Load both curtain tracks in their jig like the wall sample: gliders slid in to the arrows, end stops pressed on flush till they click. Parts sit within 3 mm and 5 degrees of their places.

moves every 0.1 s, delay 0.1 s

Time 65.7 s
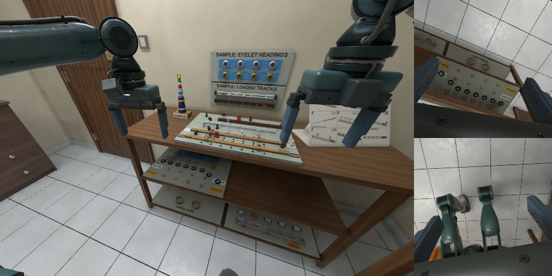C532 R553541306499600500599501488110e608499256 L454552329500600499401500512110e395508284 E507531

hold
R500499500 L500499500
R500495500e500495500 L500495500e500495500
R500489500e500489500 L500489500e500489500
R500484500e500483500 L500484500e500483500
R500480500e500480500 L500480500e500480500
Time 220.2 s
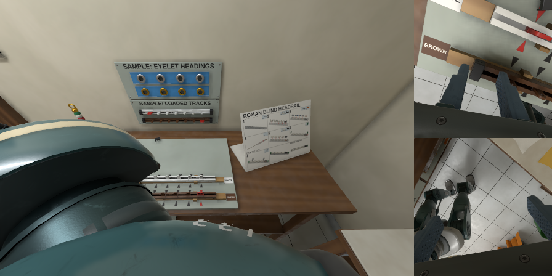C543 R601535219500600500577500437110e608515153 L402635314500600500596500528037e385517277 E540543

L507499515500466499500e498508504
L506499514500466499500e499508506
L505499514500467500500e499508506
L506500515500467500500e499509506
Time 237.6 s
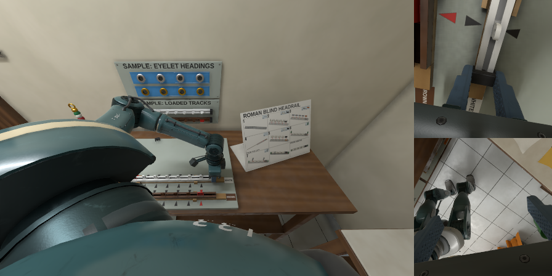C544 R601536220500600500577500437110e608515153 L505645331500600499497501600028e436560337 E540543

hold
hold
hold
hold
L500490499
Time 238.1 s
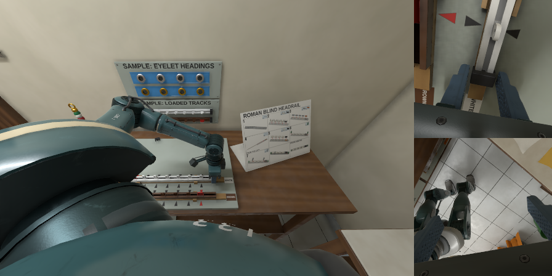C544 R601536220500600500577500437110e608515153 L505645331500600499497501600036e436560337 E540543

L497480501500500500505
L487477512500497500500
L475480525500492500500
L466488534500484500500
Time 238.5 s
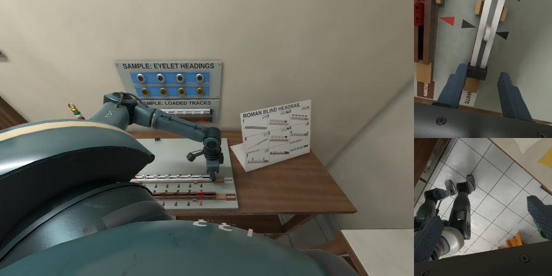C544 R601536220500600500577500437110e608515153 L500636336501600500492500600041e429555336 E540543

L463496538500477500500
L464500537500471500500
L467500535500468500500
L467500533500467500500
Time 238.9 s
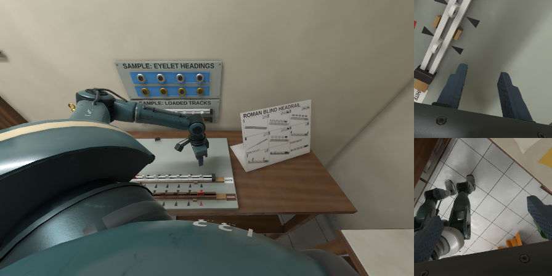C544 R601536220500600500577500437110e608515153 L485635351501600500454500589041e418552331 E540543

L467500534500467500500
L467501534500468500500
L467501534500468500500
L467500534500467500500
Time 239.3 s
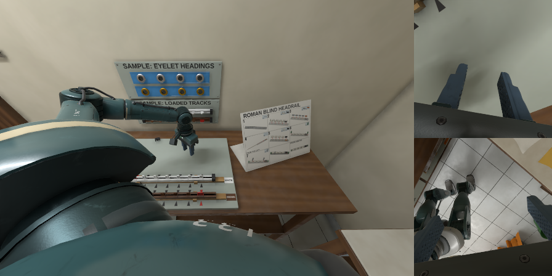C544 R601536220500600500577500437110e608515153 L470635366501600500418501557041e413550328 E540543

L468500533500467500500
L468500533500467500500
L467500534500468500500e502498502
L465500535500469500500e504499503
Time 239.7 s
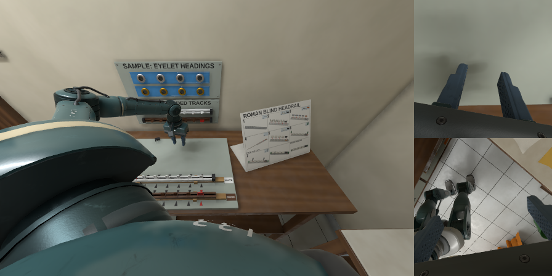C544 R601536220500600500577500437110e608515153 L456635380501600500401501512041e412549327 E540543

L465500537500472500500e507502504
L466500535500478500500e510505506
L469500533500485500500e514506508
L475500525500492501500
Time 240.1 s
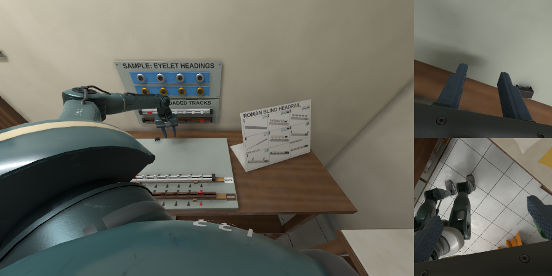C544 R601535219500600500577500437110e608515153 L442635395501600499402501478041e416551330 E540543

L484500517
L492500508
hold
hold
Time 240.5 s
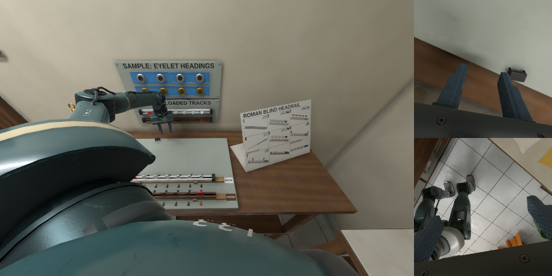C544 R601536220500600500577500437110e608515153 L437635399500600500403500476041e419552332 E540543

hold
B498502500
B492509500
B485517501
B480524501
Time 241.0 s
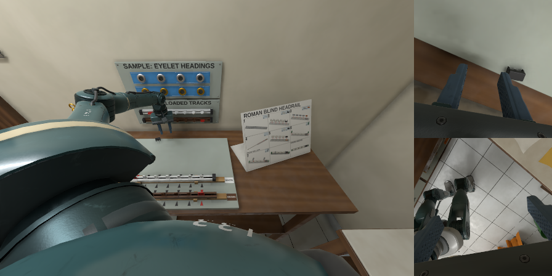C544 R601536220499600500577500437110e606515153 L437635399500600500403500476041e417552332 E540543

B479525501
B481522501
B488514501
hold
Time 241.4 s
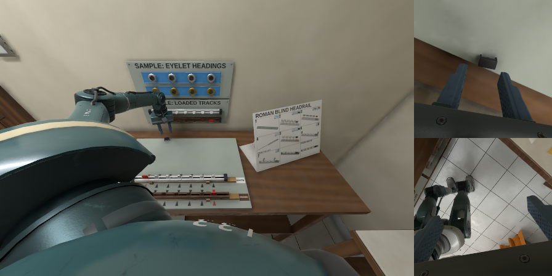C544 R601535219500600500577500437110e608515153 L438635399500600500403500476041e419552332 E540543

hold
hold
hold
hold
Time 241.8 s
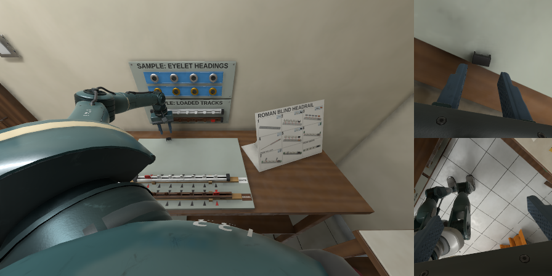C544 R601536220500600500577500437110e608515153 L437635399500600500403500476041e419552332 E540543

hold
hold
hold
hold
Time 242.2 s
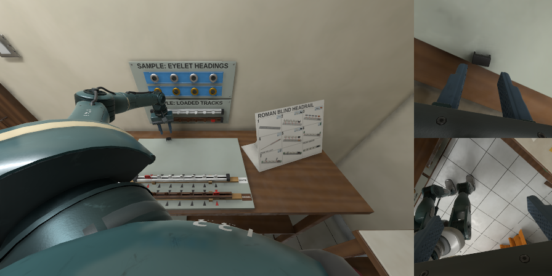C544 R601536220500600500577500437110e608515153 L437635399500600500403500476041e419552332 E540543

L501510500
L502519500
L502525500500499500500
L501526500
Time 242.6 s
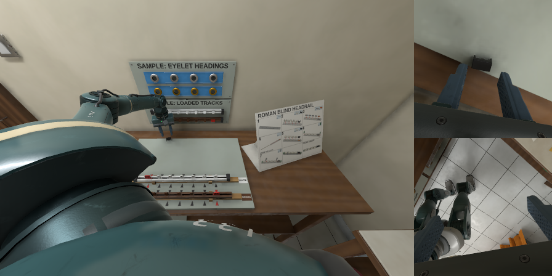C544 R601536220500600500577500437110e608515153 L438642399500600500403500476041e422555333 E540543

L501521500
L501514500
L500507500
hold
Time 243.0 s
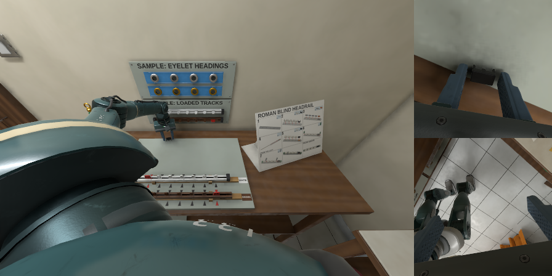C544 R601536220500600500577500437110e608515153 L438648399500600500403500475041e425559333 E540543

hold
L500500500500500500476
hold
hold
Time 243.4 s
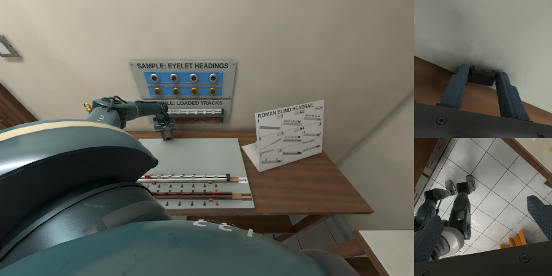C544 R601536220500600500577500437110e608515153 L438649399500600500403500475029e425559333 E540543

hold
hold
hold
L500489500
L502478498
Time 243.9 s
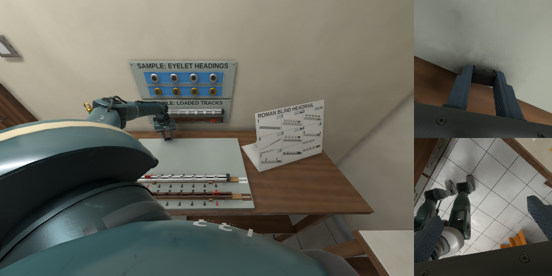C544 R601536219500600500577500437110e608515153 L438647399500600500403500476028e424558333 E540543

L510469490500503500500
L519467479500506500500
L528476470500511500500
L534490463499516500500
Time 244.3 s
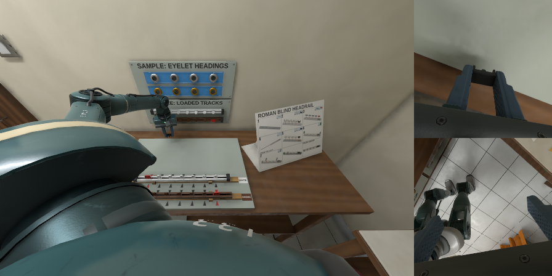C544 R601536220500600500577500437110e608515153 L445635391500600500401500484028e415551329 E540543

L538499461499521500500
L538500460500524500500
L538500460500527500500
L537500460499529500500e502497502
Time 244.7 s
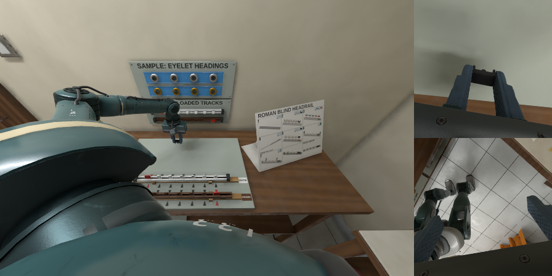C544 R601536220500600500577500437110e608515153 L461634375500600500402499518028e411549327 E540543

L538501460499529500500
L538500460500529500500
L537501459500529500500
L537500460499529500500
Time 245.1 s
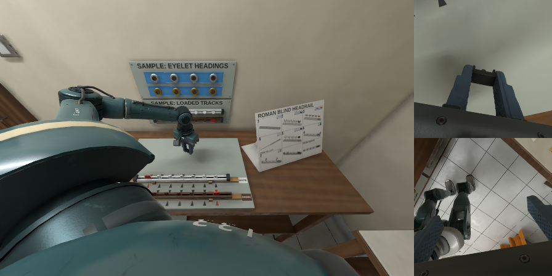C544 R601536220500600500577500437110e608515153 L478635357500600500419499558028e415550329 E540543

L538500461499528500500
L538500461500528500500
L537500460500529500500e525508512
L537500460499528500500e530507513
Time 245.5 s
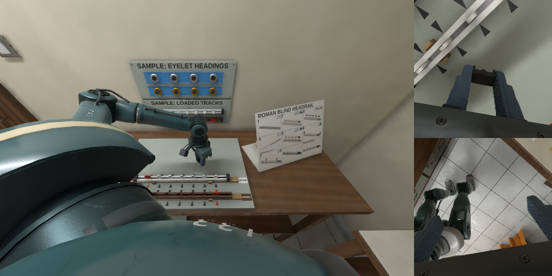C544 R601536220500600500577500437110e608515153 L494635341500600500450500586028e423554334 E540543

L538500460499527500500
L538500460500526500500
L537500460500522500500
L536501461500517499500
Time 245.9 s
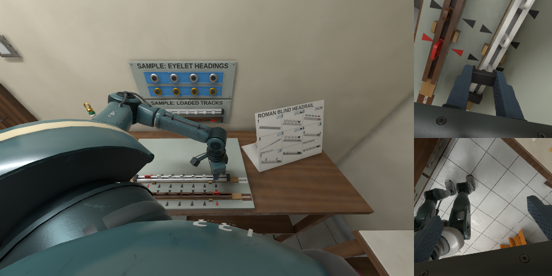C544 R601536220500600500577500437110e608515153 L510634324499600500485500599028e439558339 E540543

L533506465500512499500e542511504
L528511470500507500500
L518514481499503500500
L508514491500501500500
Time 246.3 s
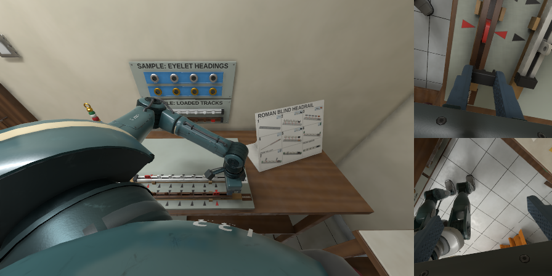C544 R601536220500600500577500437110e608515153 L521638312499600500497500600028e454564340 E540543

L502509498
hold
L500501500
hold
hold
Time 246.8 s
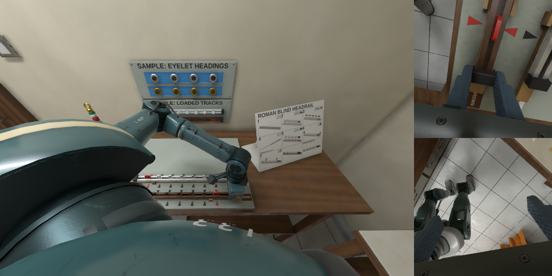C544 R601536220500600500577500437110e608515153 L522641311500600500498500600028e456565339 E540543

L500501501500501500500
L501503501
L500505501
L500506500
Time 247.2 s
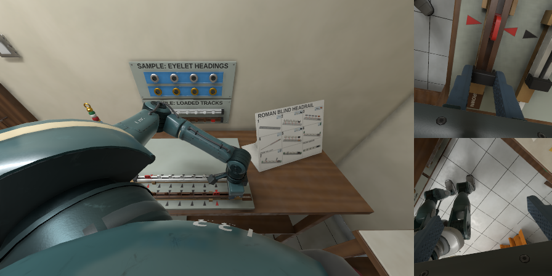C544 R601536220500600500577500437110e608515153 L522642311500600500499500600028e456565339 E540543

L500506500
L500505500
L500505500
L500505500
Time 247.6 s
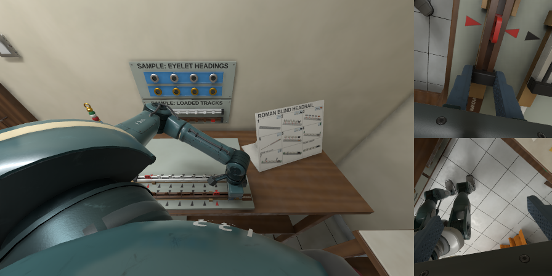C544 R601536220500600500577500437110e608515153 L522644311500600500499500600028e456566339 E540543

L500507500
L500510500
L500512500
L500514500
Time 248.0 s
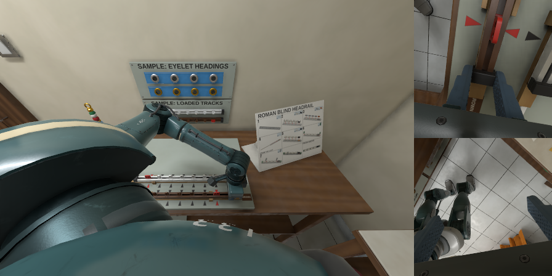C543 R601536220500600500577500437110e608515154 L522644312500600500499500600028e456567339 E540543

L500516500
L500518500
L501501501
hold
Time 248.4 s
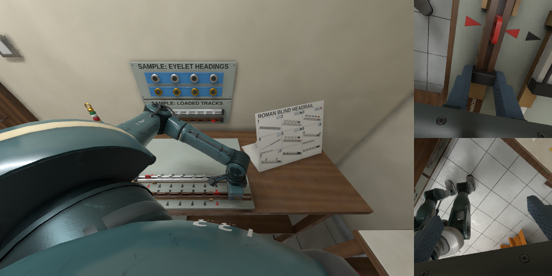C543 R601536220500600500577500437110e608515154 L522644312499600500499500600028e456567339 E540543

hold
hold
hold
hold
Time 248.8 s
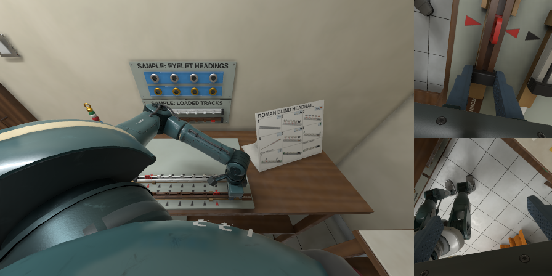C544 R601536220500600500577500437110e608515153 L522644311499600500498500600028e456567339 E540543

L500500500
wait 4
L500500500500500500510
L500500500500500500508
hold
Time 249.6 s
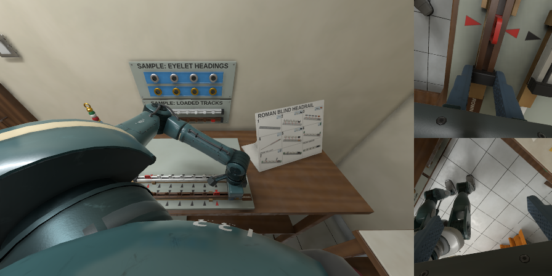C544 R601536220500600500577500437110e608515153 L522644311500600500498500600029e456567339 E540543

hold
hold
hold
L500491500
L499480500500501500540
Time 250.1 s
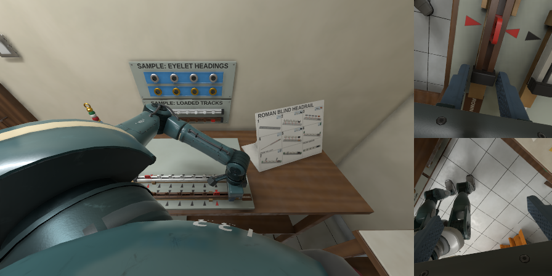C544 R601536220500600500577500437110e608515153 L522643311499600500499500600036e456566339 E540543

L495466501500503500540
L489457503500507500540
L479456507500515500540
L470460510500522500540
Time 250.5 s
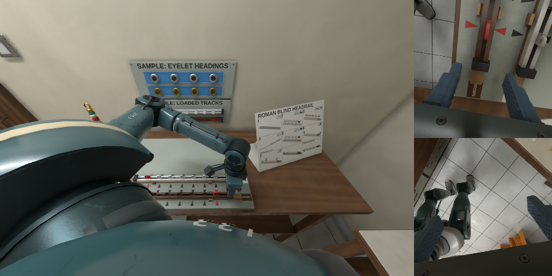C544 R601536220500600500577500437110e608515153 L517627313500600500510500599064e449558341 E540543

L465467511500528501540
L464471512500531501537
L464473512499532501500
L463474512499532500500
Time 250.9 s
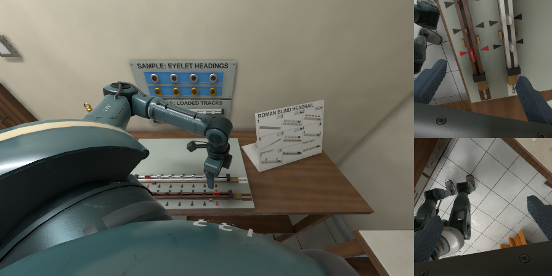C544 R601536220500600500577500437110e608515153 L502613317500600500551501586100e430549338 E540543

L463474512500533500500
L463474512500533501500
L463474512500532501500
L463473512500532500500
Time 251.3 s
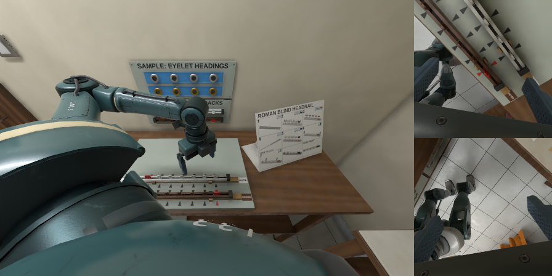C544 R601536220500600500577500437110e608515153 L487602322500600499585501553110e411543328 E540543

L463473511500533500500
L463473512500533501500
L462473513500531501500
L461472513500528500500e473501467
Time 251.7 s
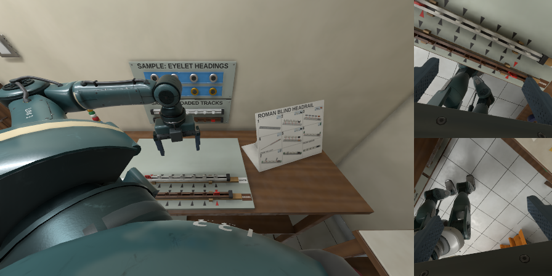C544 R601536220500600500577500437110e608515153 L473592327500600499599500515110e400541317 E540543

L462473512500521500500e477504469
L465475511500514501500e484504474
L473481509500507501500e491503483
L483488506500503501500
